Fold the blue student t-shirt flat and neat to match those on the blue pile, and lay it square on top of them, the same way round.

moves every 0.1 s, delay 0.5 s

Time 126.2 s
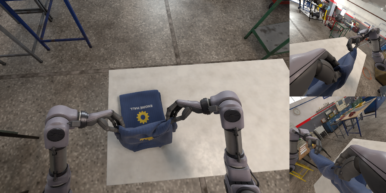C569 R526644277439550438440522577001t514543622i521558625m505560625r489551621l470554609e587649215 L474643267565549443446478419000t514456622i522440626m505441626r489446623l471448609e419652202

R500500500
hold
hold
hold
hold
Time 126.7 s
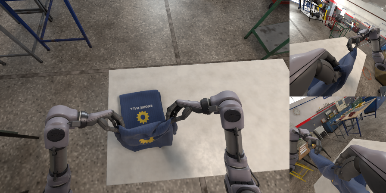C569 R526644277439550438440522577001t514543622i521558625m505560625r489551621l470554609e587649215 L474643268565549443446478419000t514456622i522440626m505441626r489446623l471448609e419652202

hold
hold
hold
hold
hold
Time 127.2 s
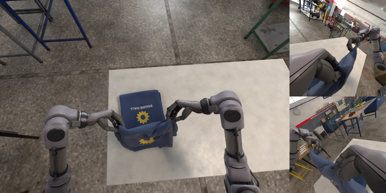C569 R526644277439550438440522577001t514543622i521558625m505560625r489551621l470554609e587649215 L474643267565549443446478419000t514456622i522440626m505441626r489446623l471448609e419652202

hold
hold
hold
hold
hold
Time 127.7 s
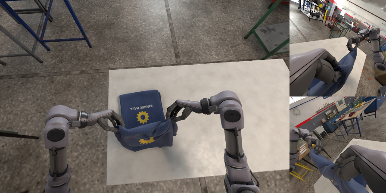C569 R526644277439550438440522577001t514543622i521558625m505560625r489551621l470554609e587649215 L474643267565549443446478419000t514456622i522440626m505441626r489446623l471448609e419652202

hold
hold
hold
hold
hold
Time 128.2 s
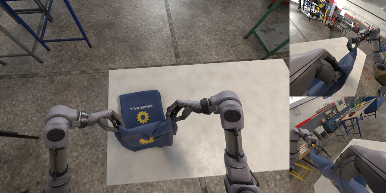C569 R526644277439550438440522577001t514543622i521558625m505560625r489551621l470554609e587649215 L474643267565549443446478419000t514456622i522440626m505441626r489446623l471448609e419652202

hold
hold
hold
hold
hold
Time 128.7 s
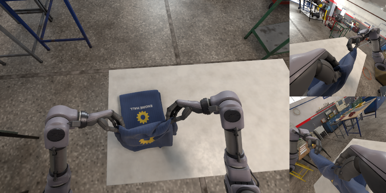C569 R526644277439550438440522577001t514543622i521558625m505560625r489551621l470554609e587649215 L474643267565549443446478419000t514456622i522440626m505441626r489446623l471448609e419652202

R499503502497502500500 L500504502497498500500
R498506504494504500500 L499508504494497500500
R498508505493504500500 L498509505493496500500
R498509506493504499500 L498509507493495500500
R499510508492505499500 L499510508492495500500
R499511509491506499500 L499511508492495500500
R499512510491506499500 L498513509491494500500
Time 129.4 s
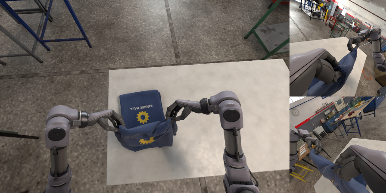C569 R526645278437547438442525578001t514543622i521558625m505560625r489551621l470554609e586650215 L474645268567547442448474419000t514456622i522440626m505441626r489446623l471448609e420652202

R499513510490507499500 L498514510490494501500
R499514511490507498500 L498514511490494501500
R499515512490508498500 L498515512489494501500
R498516512489508498500 L497515512489493501500
R498516512489508498500 L497515513489493501500
